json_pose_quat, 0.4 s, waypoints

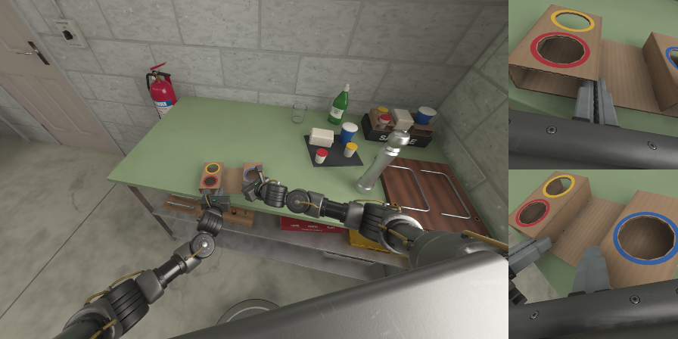R 607 -83 56, 74 40 -55, 48 -88 0, 0. L 621 26 23, 91 -21 -37, -22 -97 0, 3. Base. Head -13 49. Camera 122 -17 717, 64 -14 -76, -22 -98 0
{"right": {"position": [0.607, -0.083, 0.056], "rotation": [0.118, -0.853, -0.215, -0.461], "gripper": 0.000}, "left": {"position": [0.621, 0.026, 0.023], "rotation": [0.065, 0.822, -0.091, 0.558], "gripper": 0.003}, "base": [0.000, 0.000, 0.000], "head": [-0.221, 0.861]}

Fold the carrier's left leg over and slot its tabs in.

{"right": {"position": [0.606, -0.085, 0.044], "rotation": [0.114, -0.860, -0.218, -0.447]}, "left": {"position": [0.623, 0.024, 0.017], "rotation": [0.063, 0.824, -0.092, 0.555], "gripper": 0.005}, "head": [-0.218, 0.861]}
